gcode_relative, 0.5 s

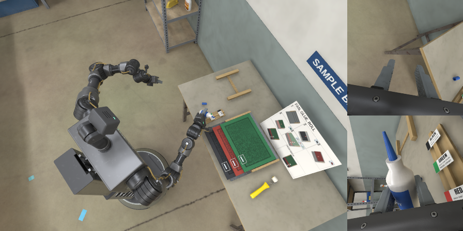R 666 -84 867, 90 30 -31, -14 -49 -86, 36. L 569 329 875, 56 -10 -82, 45 -80 41, 40. Base. Camera 156 -376 2161, 23 30 -92, 75 -66 -3

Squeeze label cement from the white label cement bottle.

T1 G91 G1 X37.5 Y123.2 Z-25.5 A-36.1 B-10.4 C27.9 S0.0
